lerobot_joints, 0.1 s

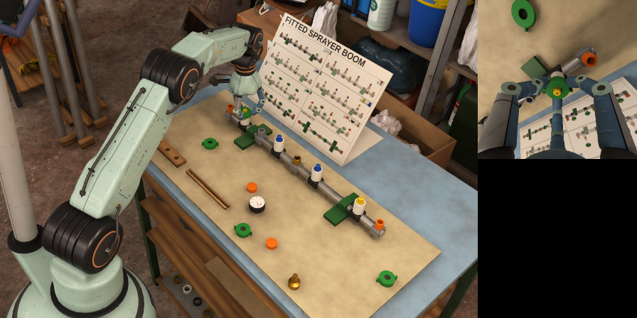R joints -20 46 58 -3 68 -2, 597 222 94, 0 0 -100, 92 39 0, 32, tips 0 -24 146, 21 12 146, -21 12 146. Torso joints 280. Base. Camera -195 -682 1104, 46 54 -71, 76 -65 0
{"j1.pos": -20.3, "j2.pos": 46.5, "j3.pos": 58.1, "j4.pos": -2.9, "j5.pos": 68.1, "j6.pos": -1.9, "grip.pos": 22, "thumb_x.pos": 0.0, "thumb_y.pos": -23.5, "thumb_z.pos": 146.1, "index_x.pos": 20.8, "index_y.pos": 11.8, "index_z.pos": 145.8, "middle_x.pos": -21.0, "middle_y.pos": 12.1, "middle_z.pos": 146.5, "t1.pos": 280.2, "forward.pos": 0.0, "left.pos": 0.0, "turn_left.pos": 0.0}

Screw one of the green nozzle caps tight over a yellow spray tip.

{"j1.pos": -20.1, "j2.pos": 46.7, "j3.pos": 57.9, "j4.pos": -2.5, "j5.pos": 68.3, "j6.pos": 24.8, "grip.pos": 12, "thumb_x.pos": 0.0, "thumb_y.pos": -10.3, "thumb_z.pos": 140.5, "index_x.pos": 5.1, "index_y.pos": 3.2, "index_z.pos": 138.7, "middle_x.pos": -4.0, "middle_y.pos": 2.0, "middle_z.pos": 138.5, "t1.pos": 280.1, "forward.pos": 0.0, "left.pos": 0.0, "turn_left.pos": 0.0}
